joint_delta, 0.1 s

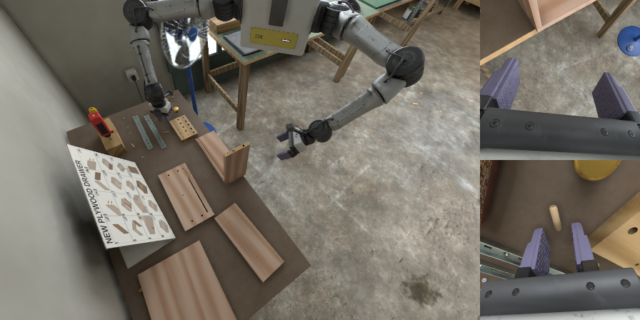R joints 65 78 -109 101 73 -49 31, 353 -496 801, 0 1 -100, 1 100 1, 30. L joints 98 37 -137 103 -5 12 -106, 506 118 935, 13 -74 -67, -99 -9 -9, 94. Torso joints 393. Base. Camera 1087 9 1700, -53 -6 -85, -18 98 5

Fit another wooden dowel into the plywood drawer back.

R490490498488497511500500 L500500500500500500500500 B500500500
